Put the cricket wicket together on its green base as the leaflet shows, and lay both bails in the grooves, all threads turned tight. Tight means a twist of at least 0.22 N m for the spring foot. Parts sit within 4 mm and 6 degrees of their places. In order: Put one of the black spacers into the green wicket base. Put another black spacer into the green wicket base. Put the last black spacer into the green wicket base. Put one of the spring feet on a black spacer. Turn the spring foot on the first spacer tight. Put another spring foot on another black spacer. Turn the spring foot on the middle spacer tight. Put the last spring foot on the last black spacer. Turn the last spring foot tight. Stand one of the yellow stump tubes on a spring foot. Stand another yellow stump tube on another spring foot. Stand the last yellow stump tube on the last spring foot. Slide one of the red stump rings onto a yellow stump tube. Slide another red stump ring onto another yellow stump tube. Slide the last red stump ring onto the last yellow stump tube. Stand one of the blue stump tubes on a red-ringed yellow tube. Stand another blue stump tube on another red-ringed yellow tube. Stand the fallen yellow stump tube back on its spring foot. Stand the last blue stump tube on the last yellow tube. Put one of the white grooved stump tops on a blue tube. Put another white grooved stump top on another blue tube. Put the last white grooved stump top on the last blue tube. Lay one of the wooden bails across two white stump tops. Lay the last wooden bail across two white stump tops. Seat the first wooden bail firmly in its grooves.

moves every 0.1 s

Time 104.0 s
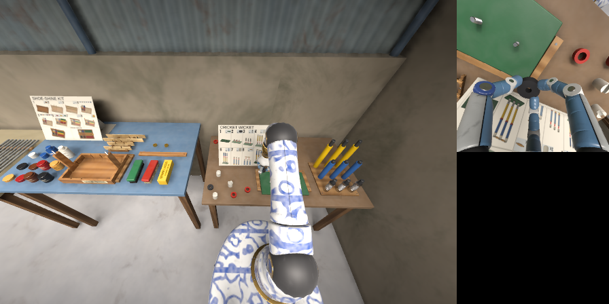C548 R560704391500600500400500502030t500472646i514509644m480514646e544582337

R552499491i485489490m522475483
R551502491e528504498
R550505492t500525489i486489491m522475483e527508499
R547507493
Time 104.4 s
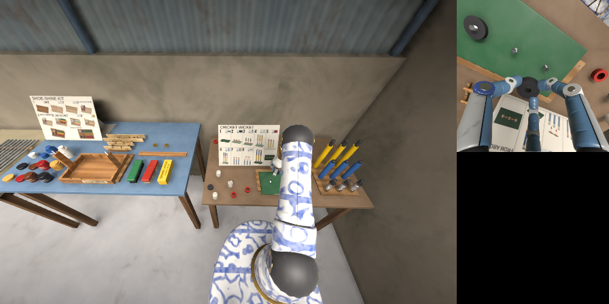C548 R581705388500600500400500502030t500471647i513509643m479514646e556583336

R538509494i487490493m522475483
R525511496
R512508498
Ri488490493m522474483
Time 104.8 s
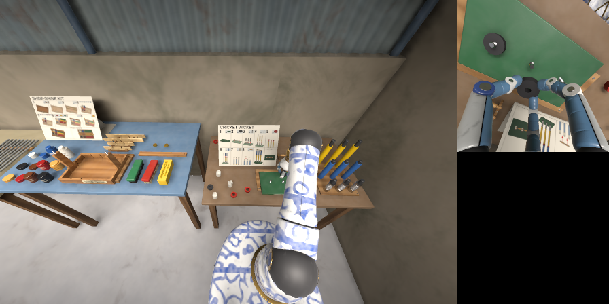C549 R591709386499600500400499502031t500471647i513509644m479513646e564587336

hold
R500500500i489491493m522474482
hold
Ri490491494m522474482
R501501497501500499500
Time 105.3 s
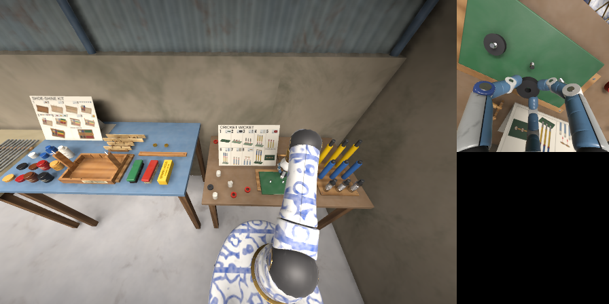C548 R591709386500600500400500502031t500471647i513509644m479513646e564588336

R502504488502500498500i491491494
R503508482503500497500
R503513485504500497500t499526488i492491495m522473482
R502515491503500497500
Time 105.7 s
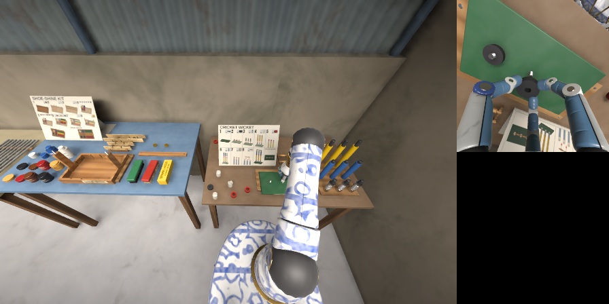C548 R592712381503600504400503502031t500471647i513509644m479513646e565585335

R501514496
R500511499
R500510500t499526488i493491496m522474482
R500508500
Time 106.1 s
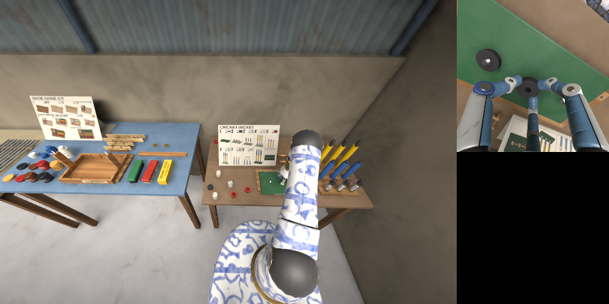C548 R592718380505600505400505502031t500471647i514509644m479513646e565588336

R500504500501500500500
hold
hold
R500505500
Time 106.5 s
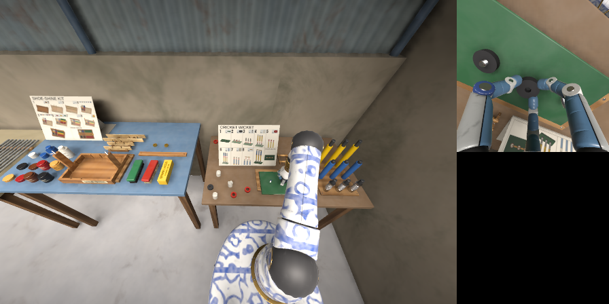C548 R592719380505600506400505502031t500471647i514509645m479513646e566589336

R500510500t499527488i494491496
R500510500
R500507500
hold
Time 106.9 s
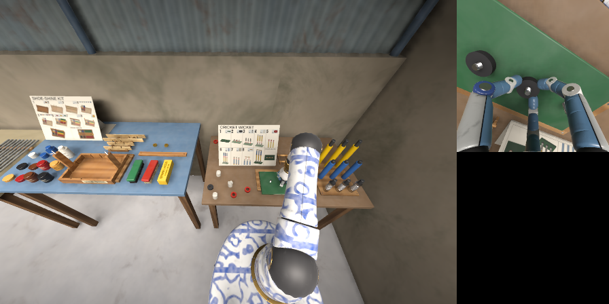C548 R592722380505600506400505502031t500471647i514508645m479513646e567592337

hold
Rt499521491i496494497m520483487
R500500499t500507498i499498499m506493497
Rt500499500i501500500m499500500
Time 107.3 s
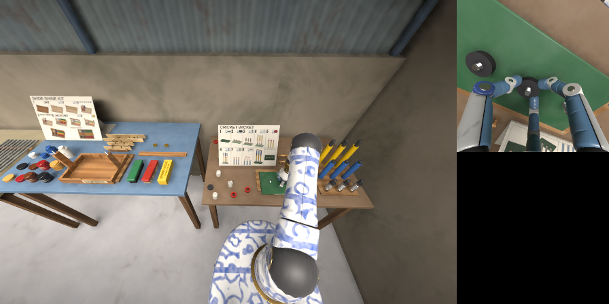C548 R592722380505600506400505502032t500470647i515509645m479514646e567592337

Rt500499500i501500500
Rt500498500i501501500m498500500
Rt500498500i502501500m498500500
Rt500495500i507504501m494502500
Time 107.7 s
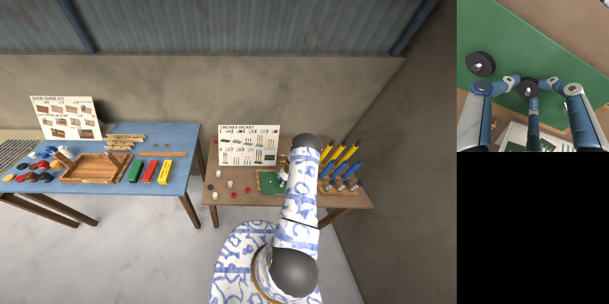C548 R592722380505600506400505502037t500467647i516510645m477515646e567592337

Rt500489499i517510501m487505500
Rt500492499i521512501m487506500
Rt500496499i522512501m493504500
R500500500t500502500i518510501m498501500
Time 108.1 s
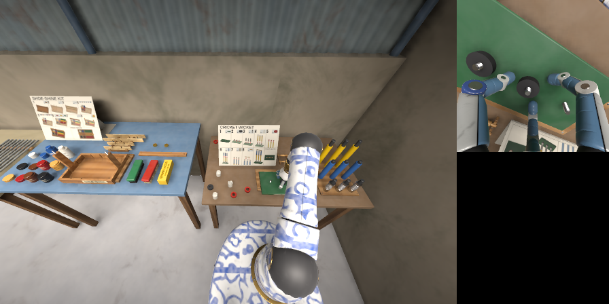C548 R592722380505600506400505502064t500459646i533519645m465520646e567592337

R500493500497500502500i515508501
R500482500494500505500i511506502
R497471500i499499501e496484496
R491466500i492495501
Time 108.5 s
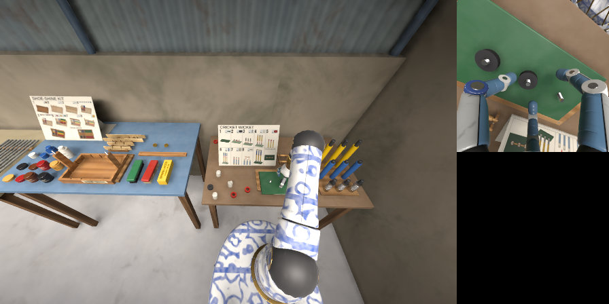C549 R591714380500600501400500502070t500461646i543525646m466520646e566588336

R476468499i490495500
R463473498i493496500
R453479498499500501500
R447484498
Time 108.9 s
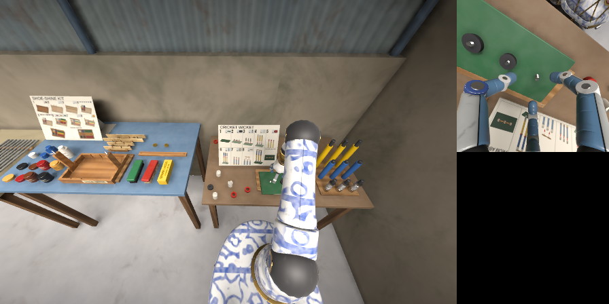C548 R575703379500600501400500502063t500461646i535520647m466520646e557576333

R445489498
R443492497e461488497
R443494497
R443496497
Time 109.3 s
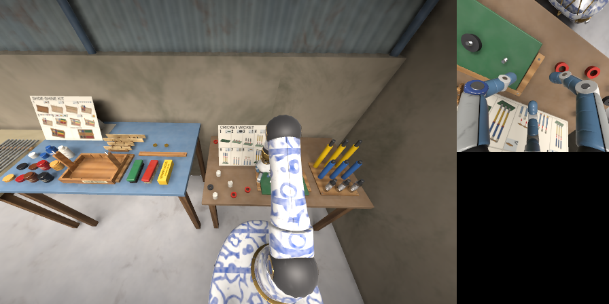C548 R551700378500600500400500502063t500461646i534520647m466520646e541571331

R444498497
R443499498
R443501498
R444502497
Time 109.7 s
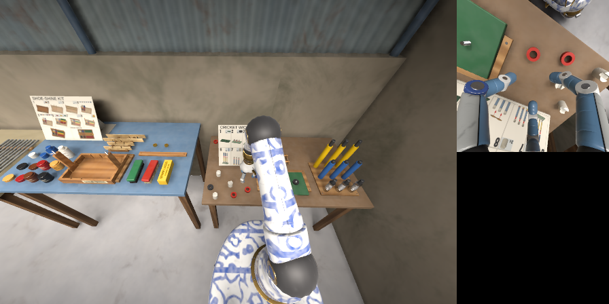C548 R527700377500600500400500502063t500461646i534520647m466520646e526570329

R443503497e463506493
R443504497
R444506497
R444508497
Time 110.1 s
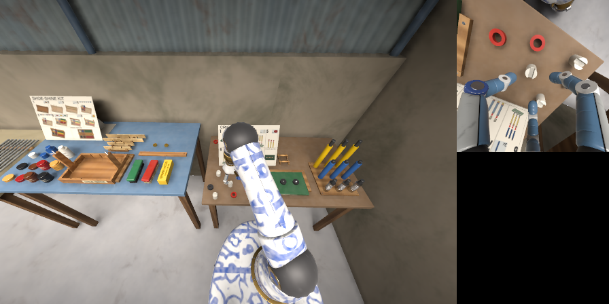C548 R503702376500600500400500502063t500461646i534520647m466520646e511573326

R445511497
R445513497
R448517498
R452521498e470528495
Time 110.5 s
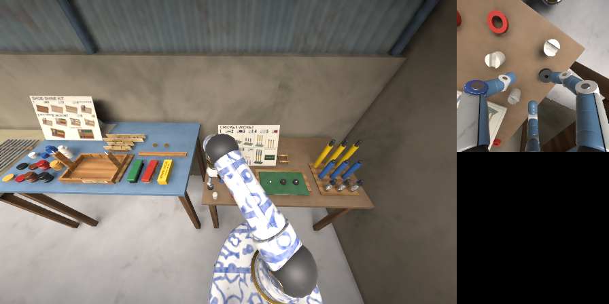C548 R480708374500600500400500502063t500461646i534520647m466520646e498582324

R464524498
R479522499
R491515500
hold
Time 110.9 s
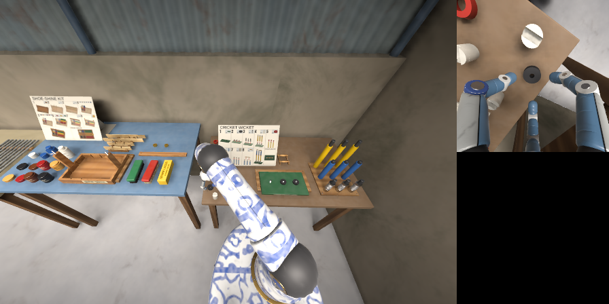C549 R472716374500600500400500502063t500461646i534520647m466520646e491592324

hold
hold
hold
hold
R502508500t500504500i496498500m504498500
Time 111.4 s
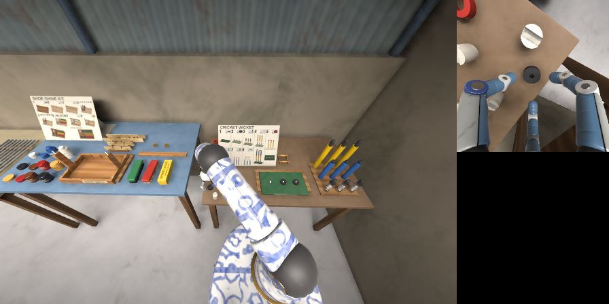C548 R472716374500600500400500502063t500461646i534520647m466520646e491592324

R503517500
R502520500t500504500i496498500m504498500
R501518500t500504500i496498500m504498500
R501514499t500504500i496498500m504498500
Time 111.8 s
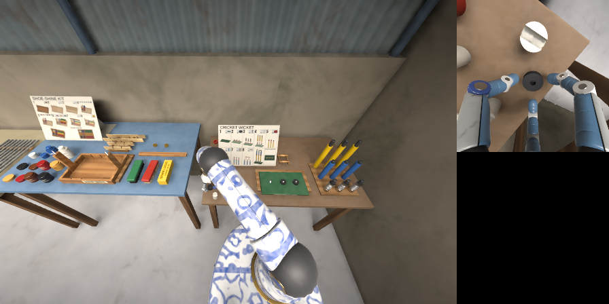C548 R473724374500600500400500502053t500466646i530517647m470517646e491598326

R501512499t500504500i496497500m504498500
R500506500t500504500i496497500m504498500
R500503500t500504500i496497500m504498500
Rt500504500i496498500m504498500
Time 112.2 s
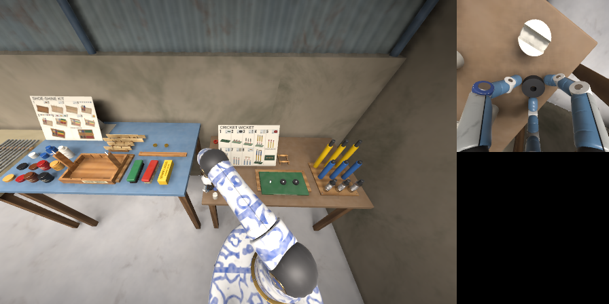C548 R473727374500600500400500502043t500471646i525514647m474515646e491600326

Rt500504500i496498500m504498500
Rt500504500i496498500m504498500
Rt500504500i496498500m504498500
R500499500t500504498i493496497m506496497
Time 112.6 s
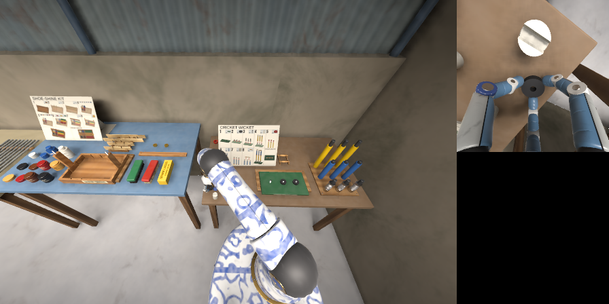C548 R473727374500600500400500502037t500474647i523513647m477514647e491600326

R500490501t500513494i482490491m516490491
R502479502t500520490i473485484m526484485
R510472506t500521490i473485484m526485485
R521470512
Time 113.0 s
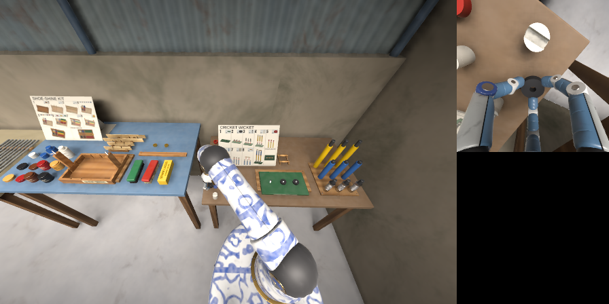C548 R475720375500600500400499502033t500476646i521512646m479512645e493594326

R532472518
R541476522
R547481523e525490511
R549485522e526493511
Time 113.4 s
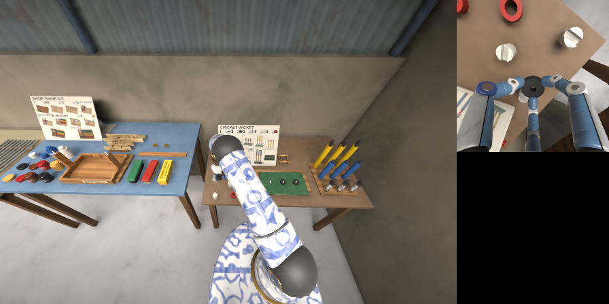C549 R491709384499600500400499502033t500476646i522512646m479513645e503586329

R550489520
R552490518
R553492515
R553494511500500499500
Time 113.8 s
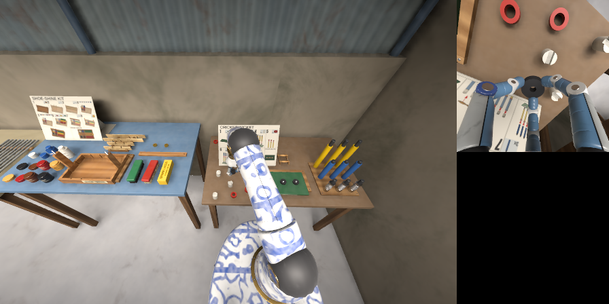C548 R512705391499600500400499502033t500476646i522512646m479513645e516584334

R554496508
R554497505
R556498501e530497504
R555499497e529497503
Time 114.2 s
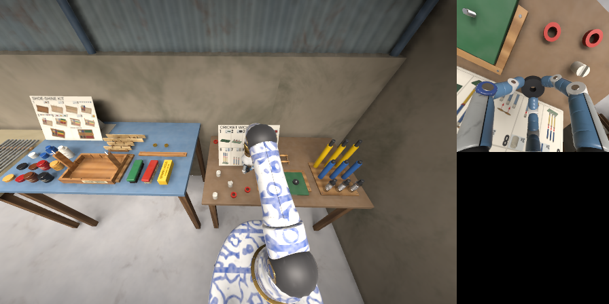C549 R536704393500600500400500502033t500476646i522511646m479513645e530583337

R554500494e531497502
R555502491i473486484m524484485e533498501
R553505488e532499500
R549507488e530502500
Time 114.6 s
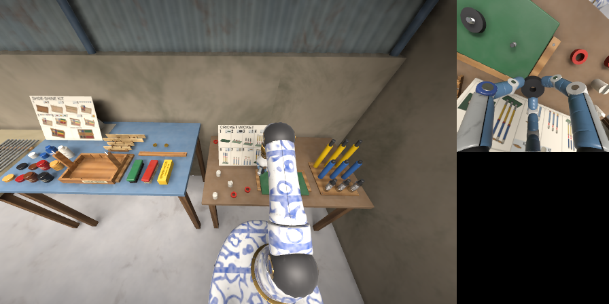C548 R558705390500600500400500502033t500476646i521512646m479512645e543582337

R537510490e523505501
R525512493
R511507496
hold
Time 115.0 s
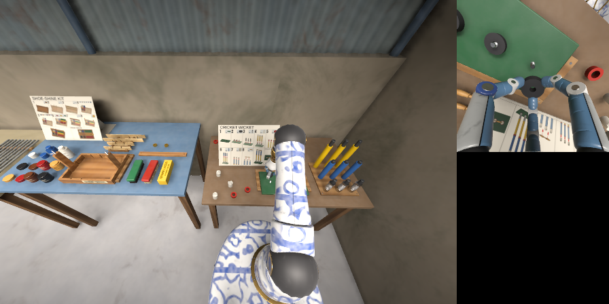C549 R570709387500600500400500502033t500476646i521512646m479512645e551584337

R500500500
R500500500
R501501499
R504504493
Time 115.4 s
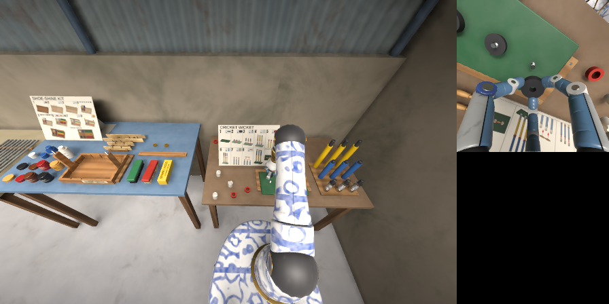C549 R570709387500600500400500502033t500476646i521512646m479512645e551584337

R507509487
R507513487
R504515492
R502514497
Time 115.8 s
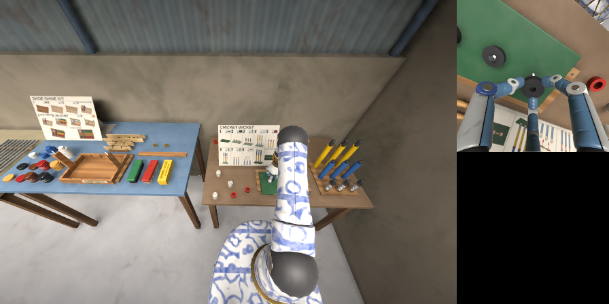C548 R573714382500600500400500502033t500476646i521512646m479512645e554586338

R501511499
R501509499
R500508500
R500505500
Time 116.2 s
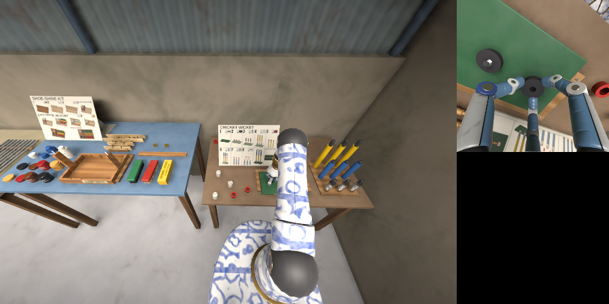C548 R573719382500600500400500502033t500476646i521512646m479512645e555589339

hold
R500500500
hold
R500501500
R500505500
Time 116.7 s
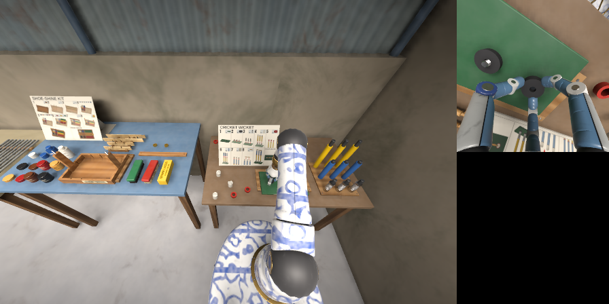C548 R573719382500600500400500502033t500476646i521512646m479512645e555589339

R500509500
R500510500
R500507500
R500504500
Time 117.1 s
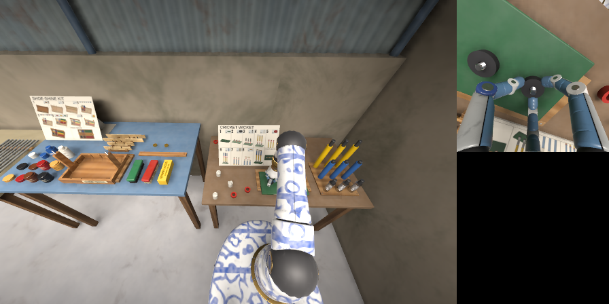C548 R573723382500600500400500502033t500476645i521512645m479512645e555592340

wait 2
R500502500t500511496i486492494m513492494
R500501500t500499500i499500500m501500500
Ri501500500m499500500
Rt500499500i501501500m499500500
Rt500498500i501501500m498501500
Rt500497500i502501500m498501500
Rt500490500i509505500m491505500
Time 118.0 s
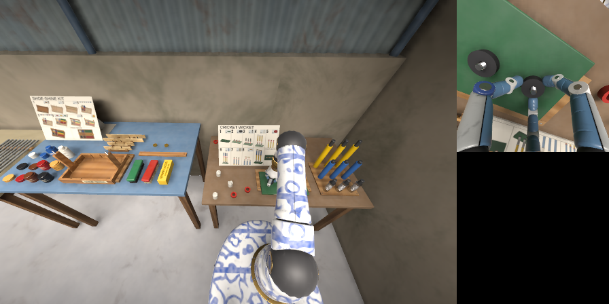C548 R573723382500600500400500502039t500472646i524513645m477514645e555592340

Rt500485501i513508501m487507501
Rt500484501i514509501m486508501
Rt500488501i512508501m488507501
R500501499t500493500i509506501m491505501
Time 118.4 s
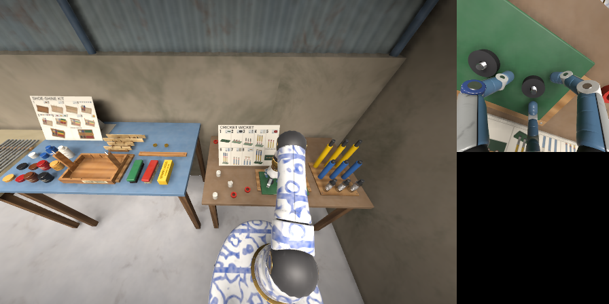C548 R573722382500600500400500502070t500455647i536521646m464521646e555592340

R499493499t500498500i503502501m497502501
R499481499t500507499i493496499m508495499
R500466500t500516497i480488495m520488495
R500455500t500501500i500499500m501500500e492467488
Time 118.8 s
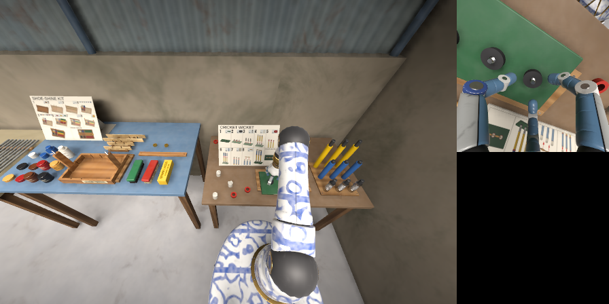C548 R573712382500600501400500502050t500464645i527516644m473516644e555586338

R500448500t500499501i502501501m498501501e490463485
R500444500i507504503m492505503e491462482
R500442499m497502501e492463479
R500442499e493467478
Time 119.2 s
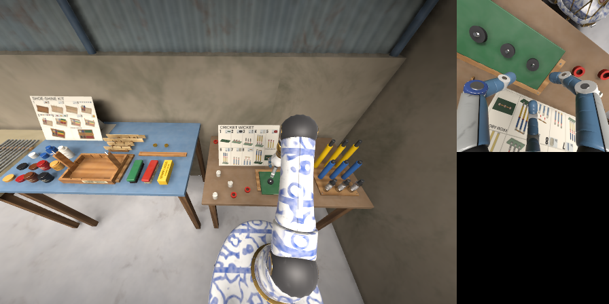C548 R573689382500600501400500502063t500460646i534519647m466520647e551570330

R500442498e493468477
R499443496e493470476
R496445490e492469473
R492448482e491469468
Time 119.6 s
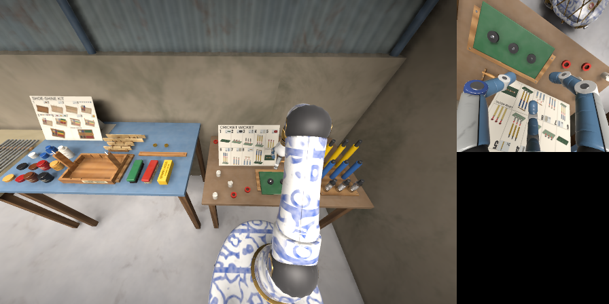C549 R572665379500600501400500502063t500460647i534519647m466520647e548556319

R488453471e490468463
R484461463
R482470458
R481477455
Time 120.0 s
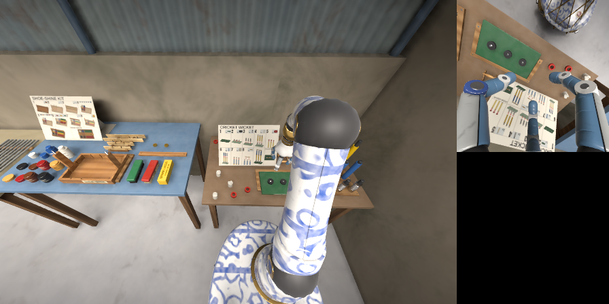C548 R565650363500600501400500502063t500460647i534519647m466520647e543542301

R483484460
R487490470
R493495484
R497498494
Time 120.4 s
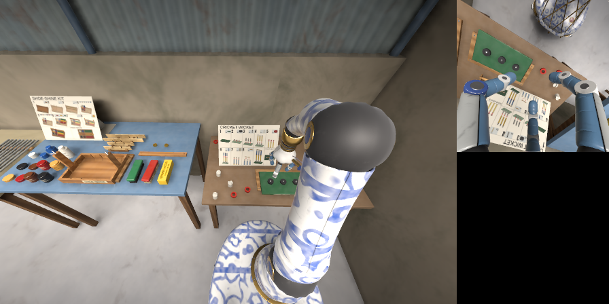C548 R560646353501600501400501502063t500460647i534519647m466520647e542536288

hold
R500500500
hold
B502500500
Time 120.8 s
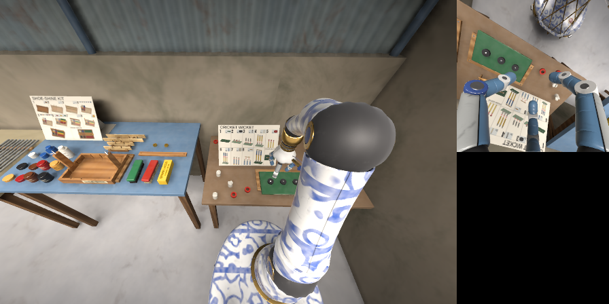C548 R560646353500600500400500501063t500460647i534519647m466520647e542536288

B506500500
B510499500
B515498500
B519498500
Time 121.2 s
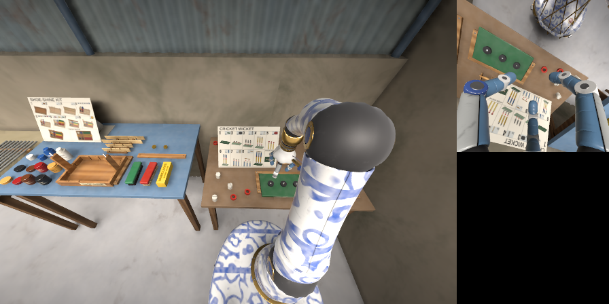C548 R560646353500600500400500501063t500460647i534519647m466520647e542536288

B523498500
B528498500
B532497500
B535496500
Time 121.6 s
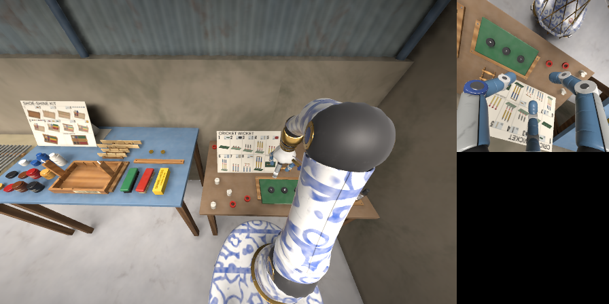C548 R560646353500600500400500501063t500460647i534519647m466520647e542536286

B538496500
B541496499
B544496499
B545496500
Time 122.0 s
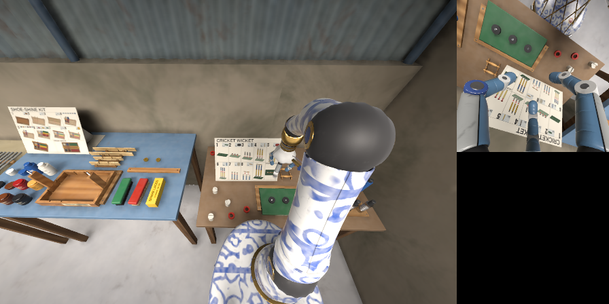C549 R560646353500600500400500501063t500460647i534519647m466520647e542536286

B547496500
B548495500
B548495500
B549495500
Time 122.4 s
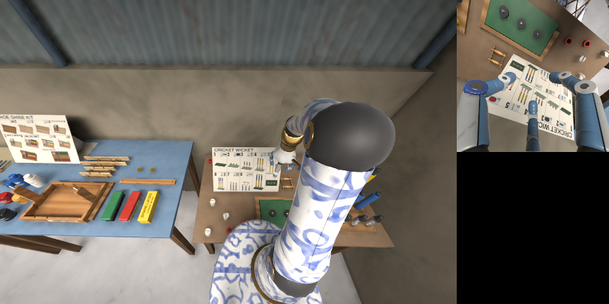C548 R560646353500600500400500501063t500460647i534519647m466520647e542536286

B549496499
B547496499
B546495500
B544495500
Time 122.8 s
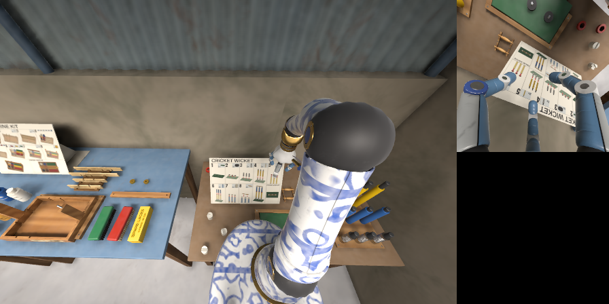C549 R560646353500600500400500501063t500460647i534519647m466520647e542536286

B542496500
B540497500
B537497500
B534497499
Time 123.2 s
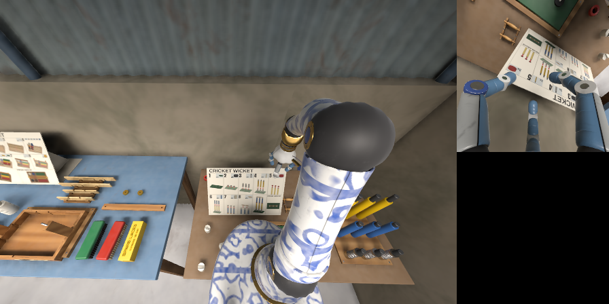C549 R560646353500600500400500501063t500460647i534519647m466520647e542536286

B530497499
B526497500
B521498500
B517498500
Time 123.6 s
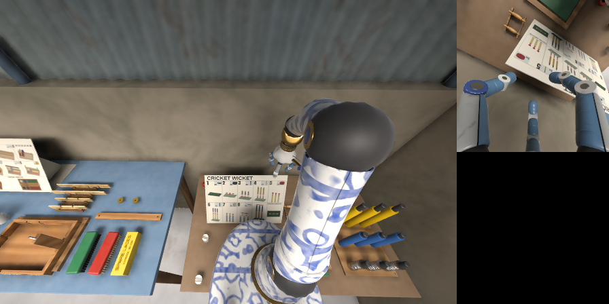C549 R560646353500600500400500501063t500460647i534519647m466520647e542536287

B513499500
B508499500
hold
hold
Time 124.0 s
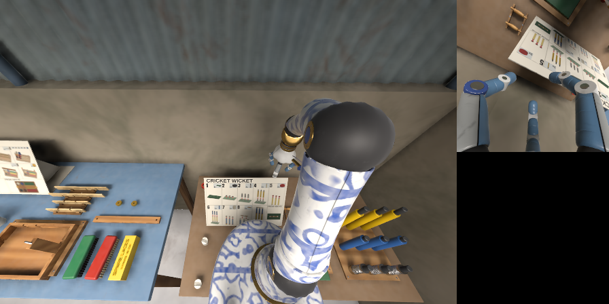C548 R560646353500600500400500501063t500460647i534519647m466520647e542536288

hold
hold
R492488499500501500500
R482476497500503500500
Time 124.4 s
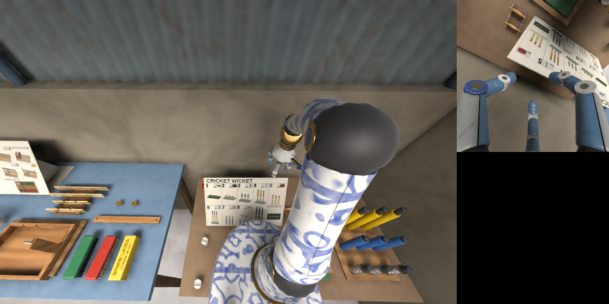C549 R558643352500600500400500503063t500460647i534519647m466520647e542536287

R470470495500504500500
R461469494500505501500
R454470495499505501500
R451472496499505500500
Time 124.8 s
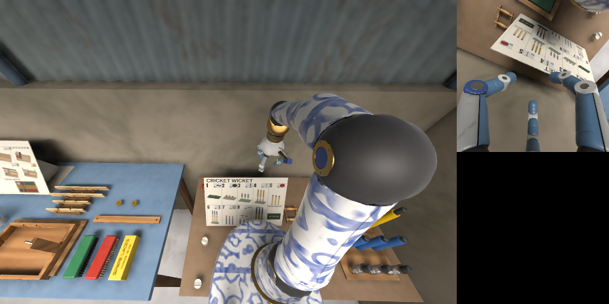C548 R541630350500600500400500510063t500460647i534519647m466520647e540533277

R448476498499506500500
R447479500500507501500
R446483503500507501500
R445488506499506501500
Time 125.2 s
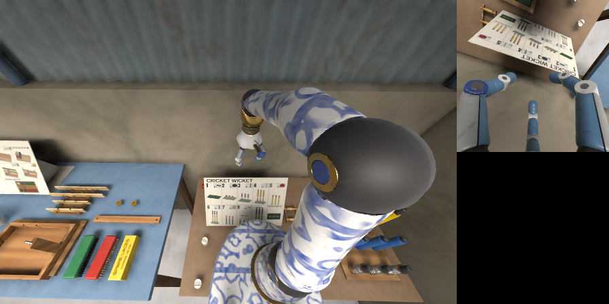C548 R518622351501600501402501519063t500460647i534519647m466520647e537533275

R444495510499506501500
R445501514500507501500
R448508517500507501500
R450515520500507501500
